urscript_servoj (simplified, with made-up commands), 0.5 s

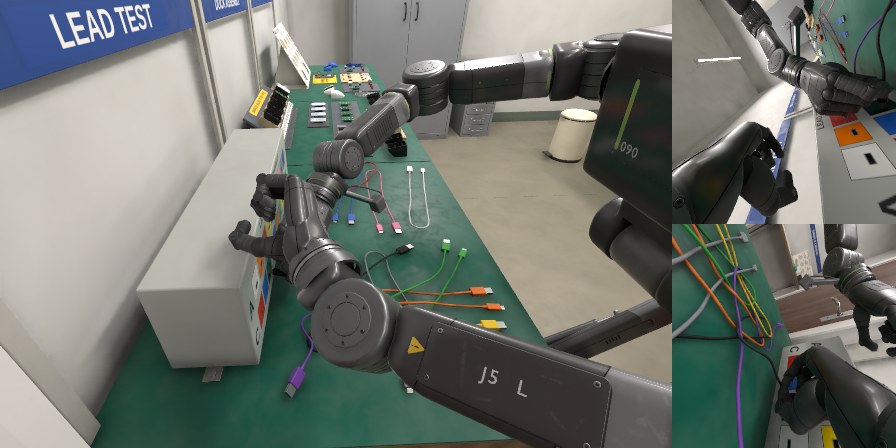R joints 87 23 -96 73 102 -21 -60, 645 24 30, 55 17 -82, 0 98 20, 0, tips 18 41 107, 19 52 108, 6 46 62, -10 44 55, -22 42 50. L joints 85 43 -91 79 30 30 -20, 676 92 201, 90 -42 -6, 39 87 -32, 9, tips 18 -30 107, 18 -64 108, 6 -44 74, -10 -41 66, -21 -39 59. Torso joints 221. Base. Camera 570 463 431, -2 -83 -56, -100 4 -2
right: servoj([1.5163, 0.3938, -1.6822, 1.2678, 1.7839, -0.3663, -1.0549])
right: rq_move(255)
right: set_thumb([0.018, 0.041, 0.107])
right: set_index([0.019, 0.052, 0.108])
right: set_middle([0.006, 0.046, 0.062])
right: set_ring([-0.010, 0.044, 0.055])
right: set_little([-0.022, 0.042, 0.050])
left: servoj([1.4905, 0.7467, -1.5840, 1.3776, 0.5281, 0.5168, -0.3499])
left: rq_move(230)
left: set_thumb([0.018, -0.030, 0.107])
left: set_index([0.018, -0.064, 0.108])
left: set_middle([0.006, -0.044, 0.074])
left: set_ring([-0.010, -0.041, 0.066])
left: set_little([-0.021, -0.039, 0.059])
set_torso([0.221])
set_base([0.000, 0.000, 0.0000])

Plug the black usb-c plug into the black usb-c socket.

right: servoj([1.6487, 0.2874, -1.8310, 1.1765, 1.7070, -0.4827, -0.9393])
right: rq_move(253)
right: set_thumb([0.023, 0.072, 0.079])
right: set_index([0.026, 0.024, 0.081])
right: set_middle([0.006, 0.046, 0.063])
right: set_little([-0.022, 0.042, 0.051])
left: servoj([1.4902, 0.7399, -1.5872, 1.3649, 0.5270, 0.5226, -0.3465])
left: set_thumb([0.018, -0.030, 0.106])
left: set_index([0.018, -0.063, 0.107])
left: set_ring([-0.010, -0.041, 0.065])
set_base([0.000, 0.000, -0.0002])
